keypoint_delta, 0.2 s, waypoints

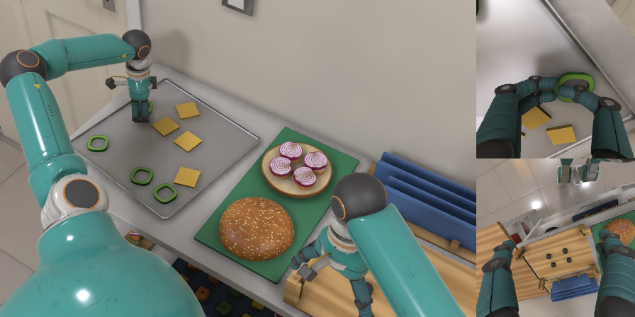R 185 886 521, 0 100 0, -63 0 78, 126, tips 0 -75 146, 12 74 147, -12 74 147. L -204 1164 1193, 0 100 1, -2 -1 100, 0, tips 0 12 130, 12 -5 131, -12 -5 131. Base. Camera 1168, 3 74 67, 100 -4 0

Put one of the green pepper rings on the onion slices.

L500496500t500497499i500501499m500501499
